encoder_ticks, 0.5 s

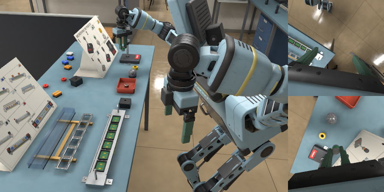R joints 27 95 31 90 -85 115 -109, 387 -598 1024, 1 0 -100, 93 38 1, 24. L joints 16 136 41 90 -45 103 -151, 440 345 1174, 0 0 -100, 0 100 0, 110. Torso joints 326. Base. Camera 679 819 1604, -25 -80 -55, -96 28 1
2353,3126,2403,3076,1084,3356,806,24,2228,3594,2516,3073,1535,3217,331,110,326,0,0,2048

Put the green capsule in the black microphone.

2628,3193,2088,2938,1089,3334,635,14,2229,3594,2516,3073,1535,3217,331,110,325,0,0,2048
